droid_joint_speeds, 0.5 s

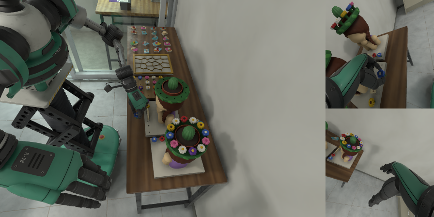R joints 2 71 47 114 79 -103 10, 367 -462 454, 0 0 -100, 100 0 0, 96, tips 15 -12 123, 21 106 124, 4 106 125, -13 107 122, -28 104 102. L joints 49 31 -73 109 35 -62 32, 415 -39 109, -1 0 -100, -73 68 1, 11, tips 15 -29 124, 16 -65 125, 6 -45 63, -10 -42 56, -22 -42 51. Torso joints 315. Base. Camera 510 -557 814, 4 63 -77, 99 6 10

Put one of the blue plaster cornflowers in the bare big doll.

[0.00, 0.00, 0.00, 0.00, 0.00, 0.00, 0.00, 0.00, 0.000, 0.000, 0.000, 0.000, 0.000, 0.000, 0.000, 0.000, 0.000, 0.000, 0.000, 0.000, 0.000, 0.000, 0.000, 0.09, -0.42, -0.01, -0.76, 0.12, 0.26, -0.28, 1.00, 0.000, 0.000, 0.000, 0.000, 0.000, 0.000, 0.000, 0.000, 0.000, 0.000, 0.000, 0.000, 0.000, 0.000, 0.000, 0.000, 0.000, 0.000, 0.000]
